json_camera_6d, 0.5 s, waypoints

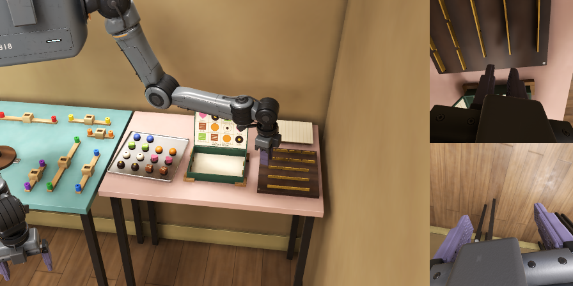R -483 326 1213, 0 78 62, -96 18 -22, 94. L 178 54 1614, 6 74 67, -44 62 -65, 22. Base. Camera 1131, 0 -78 -62
{"right": {"position": [-0.483, 0.326, 1.213], "rotation": [0.286, 0.595, -0.751, -0.958, 0.177, -0.225], "gripper": 0.094}, "left": {"position": [0.178, 0.054, 1.614], "rotation": [0.895, 0.257, -0.364, -0.442, 0.623, -0.645], "gripper": 0.022}, "base": [0.000, 0.000, 0.000]}

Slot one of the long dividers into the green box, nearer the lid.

{"right": {"position": [-0.483, 0.327, 1.213], "rotation": [0.286, 0.595, -0.751, -0.958, 0.176, -0.225], "gripper": 0.094}, "left": {"position": [0.235, 0.003, 1.674], "rotation": [0.991, 0.084, -0.103, -0.133, 0.614, -0.778], "gripper": 0.022}, "base": [0.000, 0.000, 0.000]}
